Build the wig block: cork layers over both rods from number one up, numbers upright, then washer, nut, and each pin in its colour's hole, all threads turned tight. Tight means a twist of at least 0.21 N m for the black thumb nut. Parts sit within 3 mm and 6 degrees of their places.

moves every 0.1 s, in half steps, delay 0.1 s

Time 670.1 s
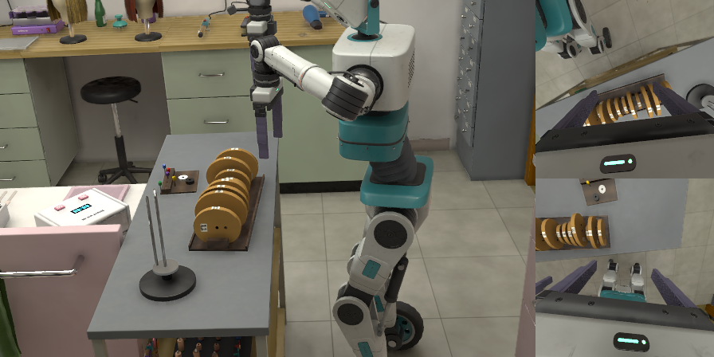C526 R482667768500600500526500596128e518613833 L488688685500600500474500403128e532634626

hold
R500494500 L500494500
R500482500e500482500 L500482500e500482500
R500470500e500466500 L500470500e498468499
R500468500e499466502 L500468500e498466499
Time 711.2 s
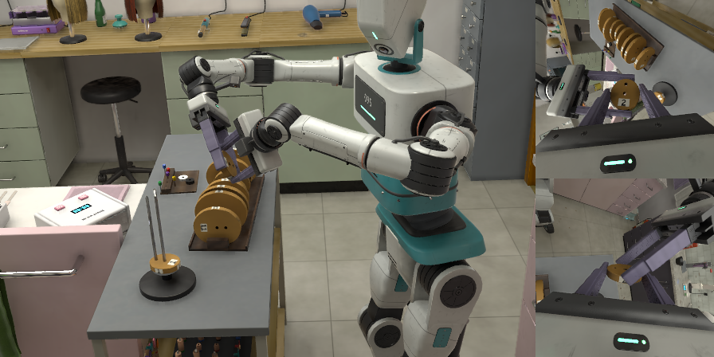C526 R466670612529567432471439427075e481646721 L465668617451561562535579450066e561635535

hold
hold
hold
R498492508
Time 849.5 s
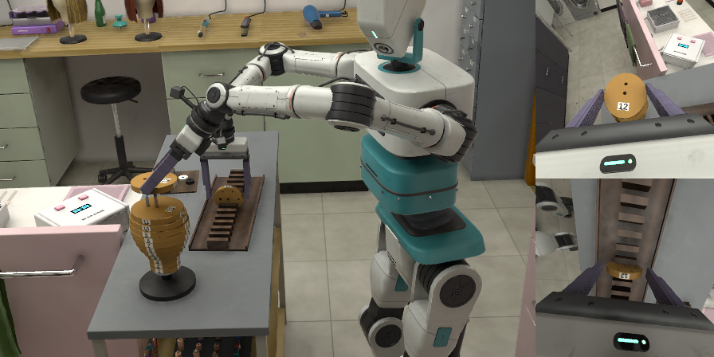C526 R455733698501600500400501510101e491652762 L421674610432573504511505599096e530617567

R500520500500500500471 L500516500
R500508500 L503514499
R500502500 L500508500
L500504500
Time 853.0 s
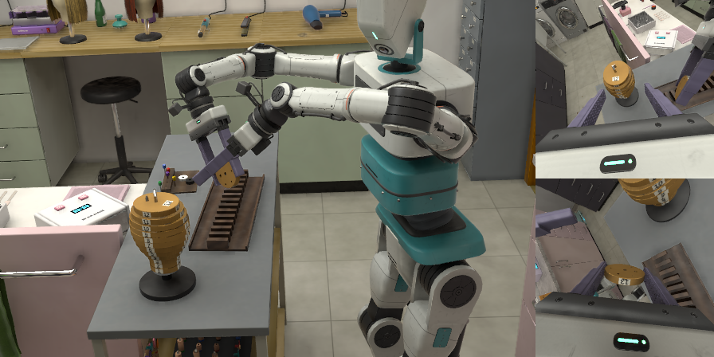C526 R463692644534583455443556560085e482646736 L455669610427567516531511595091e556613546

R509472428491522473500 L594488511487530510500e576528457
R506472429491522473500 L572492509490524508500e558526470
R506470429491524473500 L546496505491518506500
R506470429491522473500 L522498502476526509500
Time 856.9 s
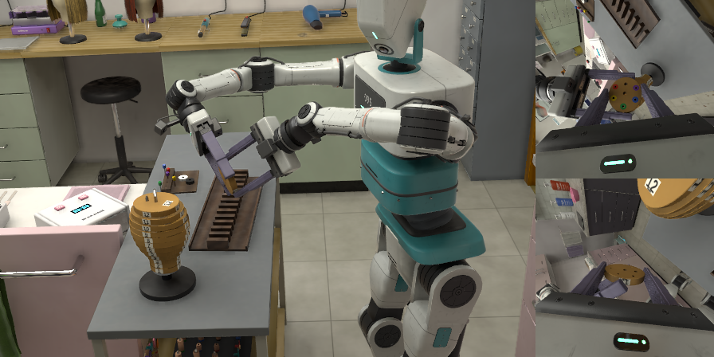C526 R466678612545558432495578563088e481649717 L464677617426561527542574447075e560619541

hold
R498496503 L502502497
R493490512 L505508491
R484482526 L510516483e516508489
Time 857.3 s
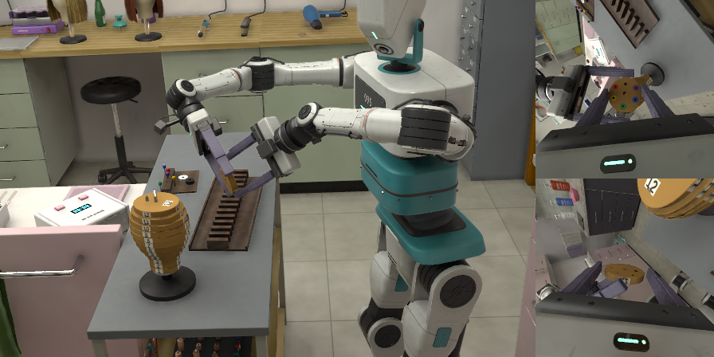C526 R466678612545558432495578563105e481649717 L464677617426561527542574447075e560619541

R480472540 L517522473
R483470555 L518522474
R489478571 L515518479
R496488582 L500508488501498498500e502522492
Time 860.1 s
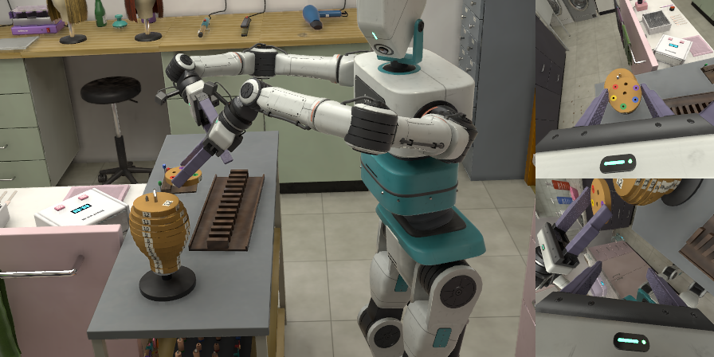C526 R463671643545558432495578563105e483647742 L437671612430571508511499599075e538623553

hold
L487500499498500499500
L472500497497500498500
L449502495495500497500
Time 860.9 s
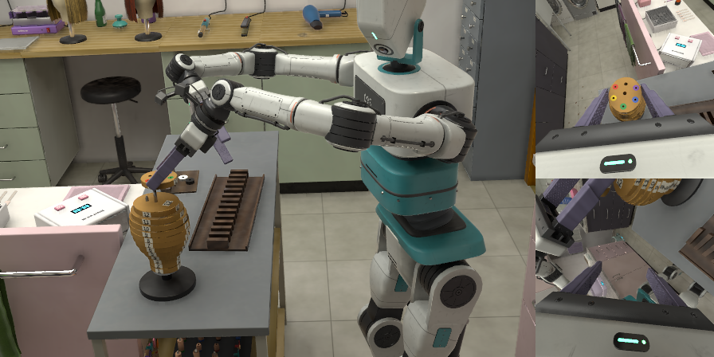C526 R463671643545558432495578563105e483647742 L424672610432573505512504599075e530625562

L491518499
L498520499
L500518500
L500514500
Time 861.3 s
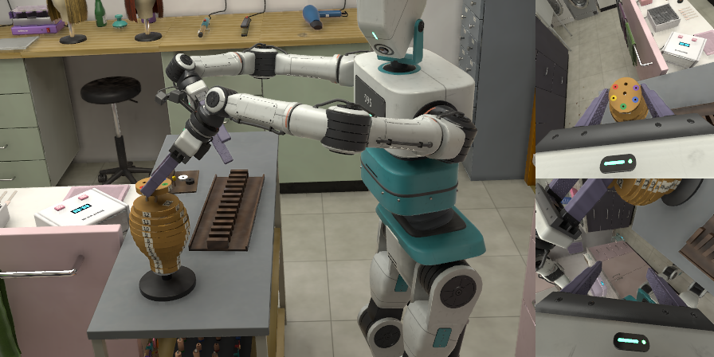C526 R463671643545558432495578563105e483647742 L420676609432573504512505599075e528627563

L500510500
hold
hold
hold
R499500516505500503500 L500504500
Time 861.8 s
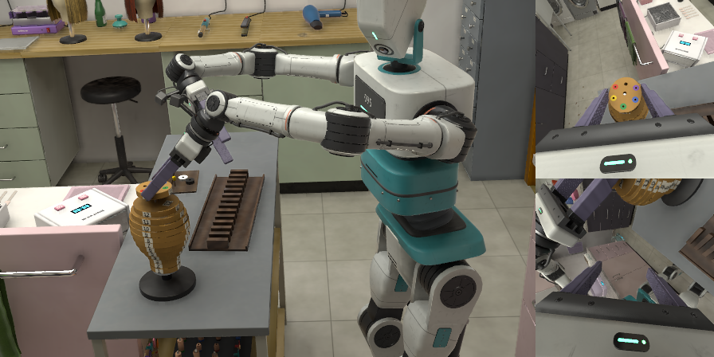C526 R463671643545558432495578563105e483647742 L420678610432573504512505599075e527628563

R498500534512500507500 L500508500
R498498557520500513500 L502512501
R498498576526500518500 L502516501
R499498586530500521500e522458541 L502516501
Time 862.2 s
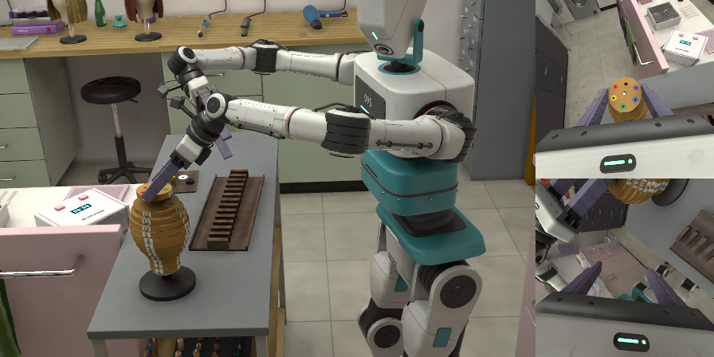C526 R462671650541566437491571569105e484644746 L420679609432573504512505599075e527628563

R498498591531500519500e522458537 L500510500
R497498592531500519500e521464534 L500506500506500501500e504500493
R496498591531500519500 L501504498510500504500
R497496589531500519500 L501504498507500504500
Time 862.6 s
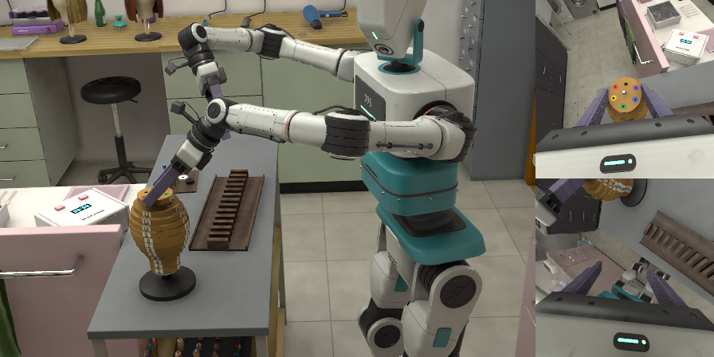C526 R461671670529584454481552583105e489636755 L420682609432573506512503599075e528629562

R498496591532498520500 L500508500
R497494592533498518500 L500508500
R496494591532500517500e525476525 L500506500500500500516
R495494588531500519500
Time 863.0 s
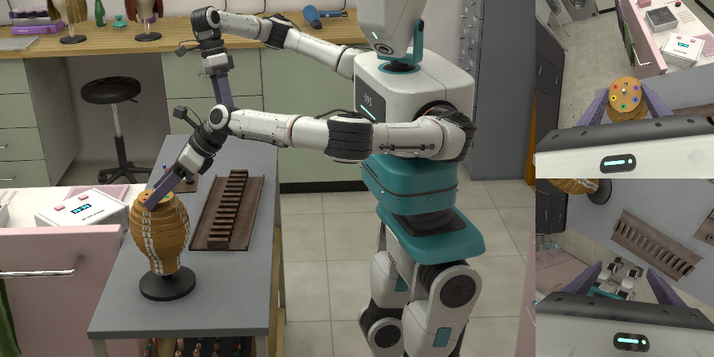C526 R461670690515596476475527593105e494631761 L420683609430571508512501599075e528630560

R497492585529500518500
R497494566522500514500e521482520
R497496543515500509500e518480513 L500498500
R499498521e510488506 L500488500
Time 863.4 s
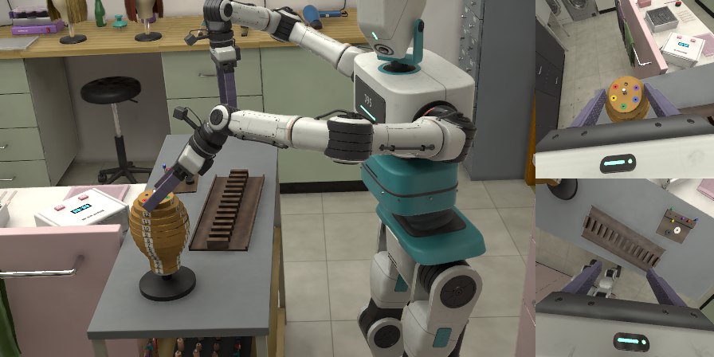C526 R459668708502600496473504596105e500627767 L420683609430571508512501599091e528631560

Re503494499 L501472498
L503450495
L507436485
L519446465
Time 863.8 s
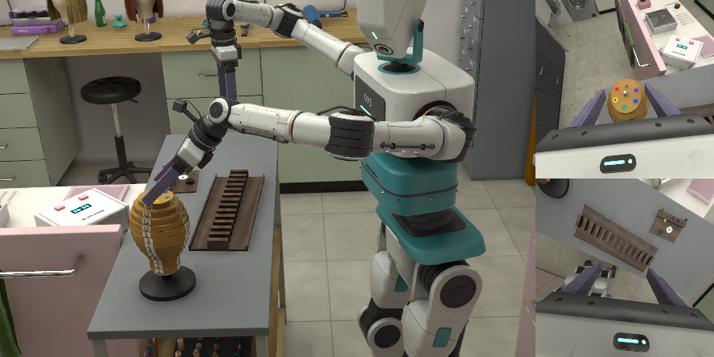C526 R459668711500600499473501596105e501625768 L421677609430571508512501599091e529628560

L533464443
L544480424
R501500498502500501500 L548486414
L549488413e564504445
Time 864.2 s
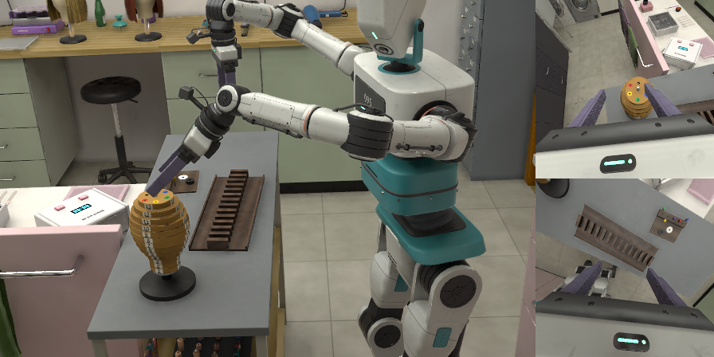C526 R459668711500600499473501596105e501625768 L426669600430571508512501599091e538626552

L551488414
L551490414
L548492419
L536492438
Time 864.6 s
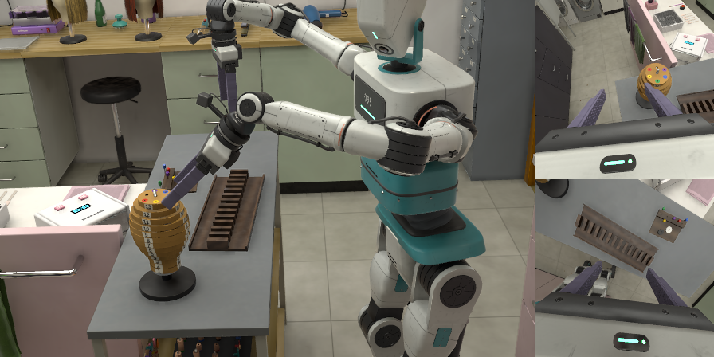C526 R459668711500600500473500596105e501625768 L438666580430571508512501599091e553629540

L522494460
L510498480
hold
hold
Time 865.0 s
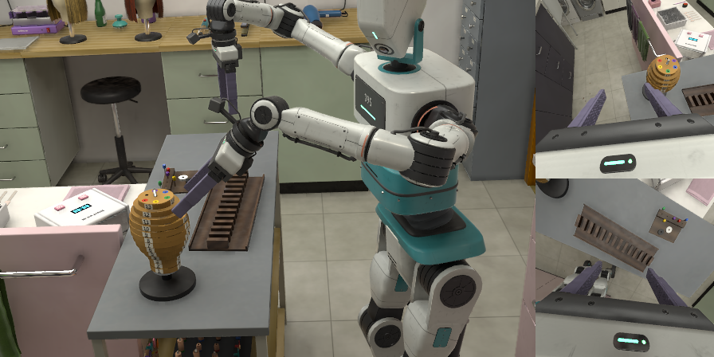C526 R459668711500600500473500596105e501625768 L445664568430571508512501599091e561631536

hold
B500500502
B501500508
B502500516
R498500499 B503500525
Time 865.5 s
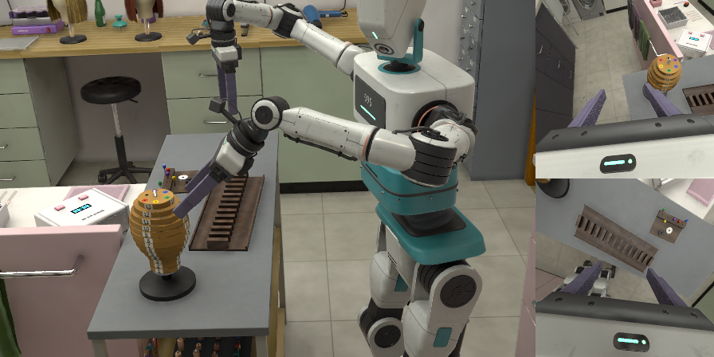C526 R459668710500600500473500596105e500625767 L445664567430571507511501599091e562631536

B504500534
R499500497 L501500498 B504500542
B505500549
R501500498500498500500 L501500498 B506501556
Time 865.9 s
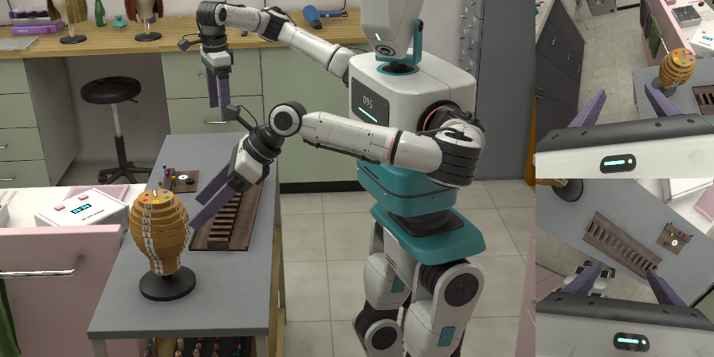C526 R453668696500600500463500593105e489625758 L455664553430571500501501600091e574631534

L501500498 B507501562
R499500497 B507500567
B508500571
L502500501 B508501575
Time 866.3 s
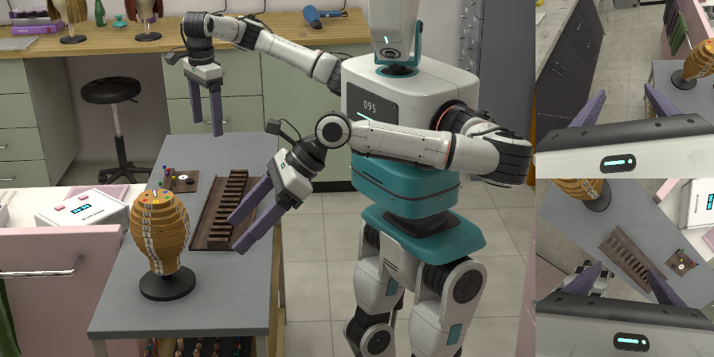C526 R448668669500600500445500584105e471625737 L477664529431571487482501598091e597631533

B508501577
B509500579
B509500579
B509501579
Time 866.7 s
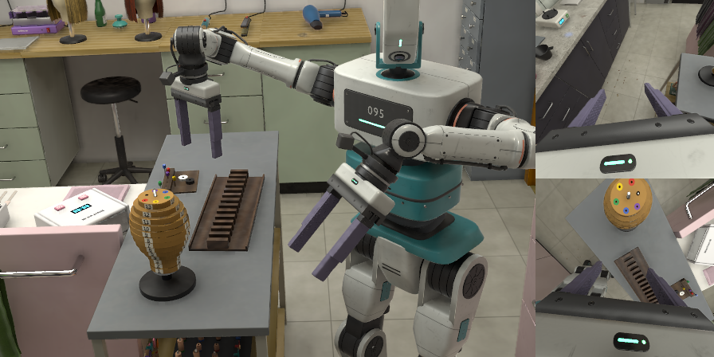C526 R448668635500600500427500568105e454625706 L510665506436571471459500591091e625632538

B508501578
B508501576
B508500572
B507500568
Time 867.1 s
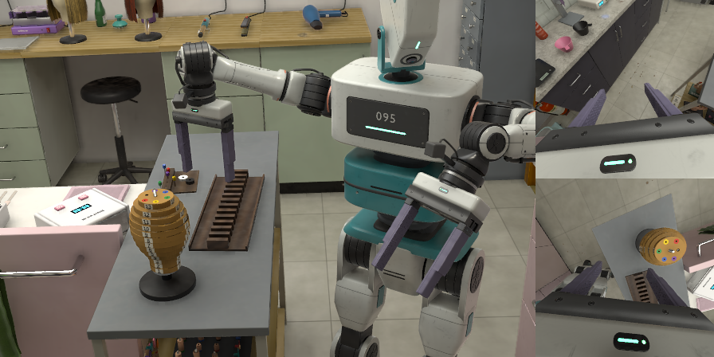C526 R455668605500600500414500551105e445625672 L543665492444571458440500580091e652632550

B507500563
B506501558
B506501551
R499500502 L498500499 B505500544
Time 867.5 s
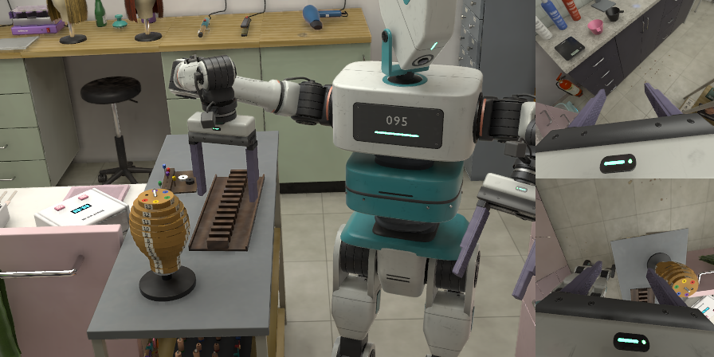C526 R469668576500600500405500530105e444625643 L580665486455571446424500565091e671632565

B504500536
B503500528
L499500502 B502500520
L497500501 B501500511
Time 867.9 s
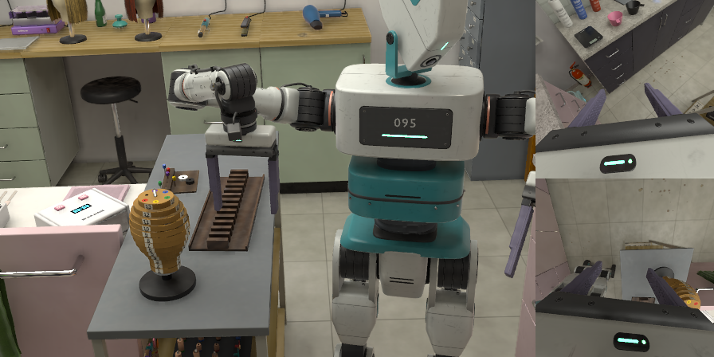C526 R478668563500600500402500519105e446625626 L600665486461571441417500555091e680631575

R498500503 B500500502
B501500492
B502500482
R499500497 B503500472
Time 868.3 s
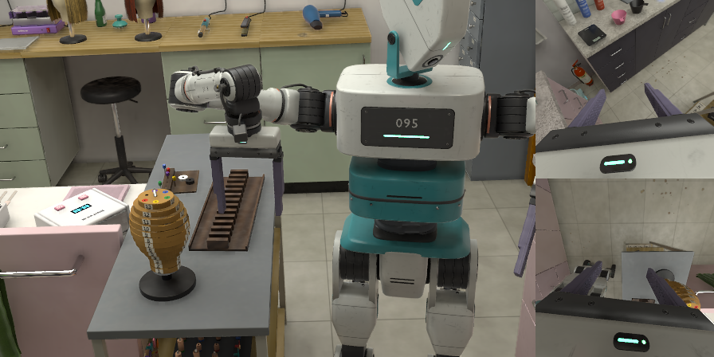C526 R479668562500600500402500518105e446625625 L601664486462571441416501554091e681631576

R498500499500502500500 L497500498 B503500463
B504500454
L497500501 B505500446
R499500502 L497500501 B506499439
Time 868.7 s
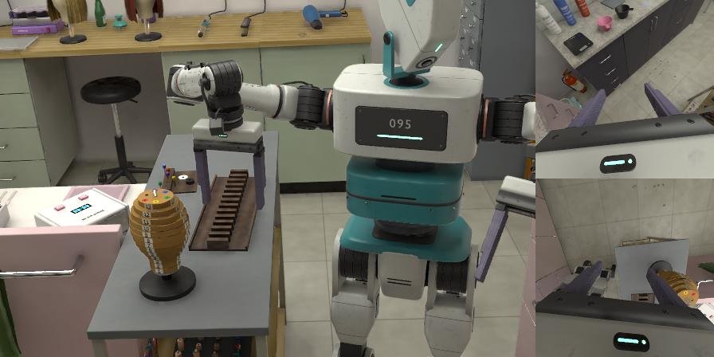C526 R469668571500600500404500529105e443625638 L581664482456571445423501563091e670631562

B506499433
B506500428
R499500502 B506500425
B507499423
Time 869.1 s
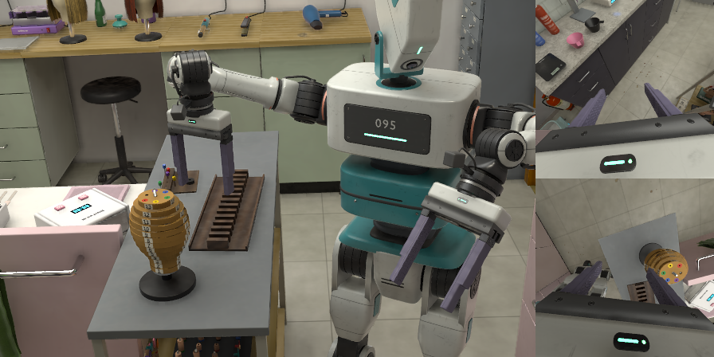C526 R453668592500600500412500548105e441625662 L544665482446571456437501578091e648631542

B507499423
L497500501 B507500424
B507500426
B506500430
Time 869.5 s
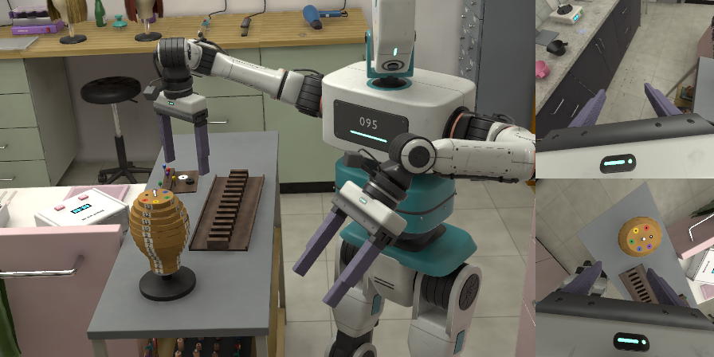C526 R440668620500600500426500568105e446625691 L503665491437571470458501591091e618631524

B506499435
B505499440
L503500499 B505500447
R501500498 B504500456
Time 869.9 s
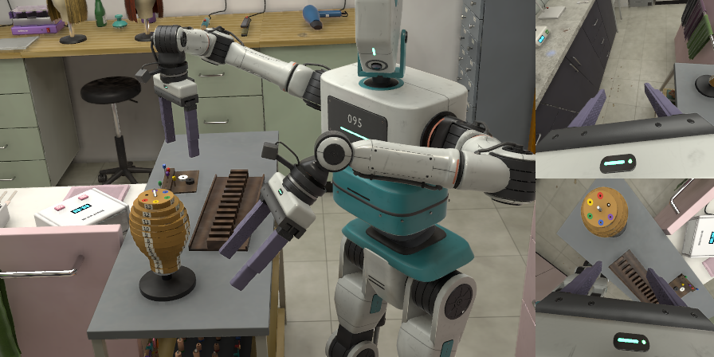C526 R435668646500600500442500581105e455625714 L469665507432571484477501597091e589631516

B503500466
B502500475
R500500500 L501498498 B501500485
R499500497 L504500498
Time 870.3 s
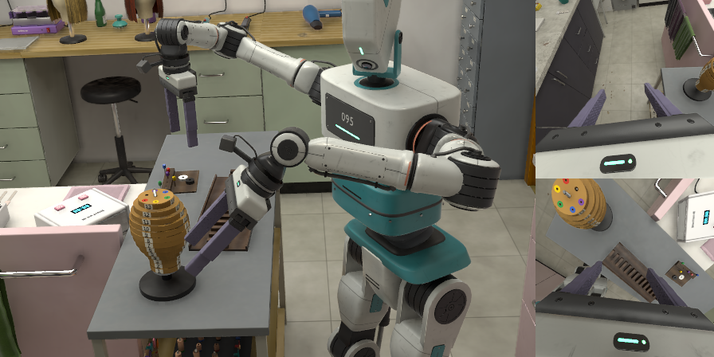C526 R434668660500600500452500587105e462625725 L453665518430571491488501599091e573631513

L504500498
hold
hold
hold
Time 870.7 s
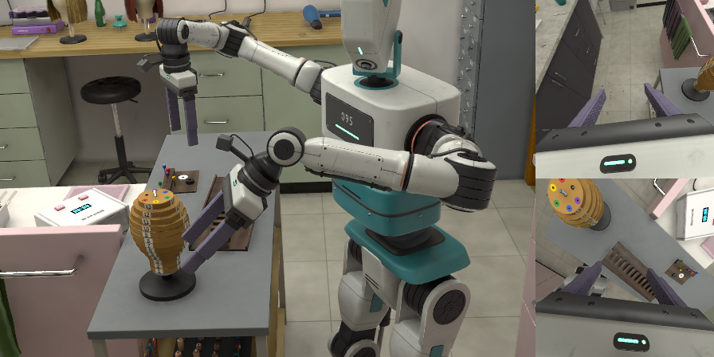C526 R435668660500600500452500588105e462625726 L453665518430571492489501599091e573631513

hold
R499502502500500500460
R498508515500504500460
R495520532500508500460
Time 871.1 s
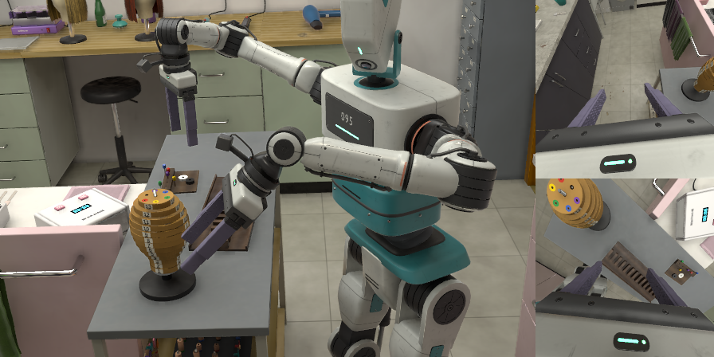C526 R434668661500600500453500588105e462625726 L453664518430571492489501599091e573631513

R489534556500514500500
R483546577500518500460
R483552586500520500460
R482554587500520500474
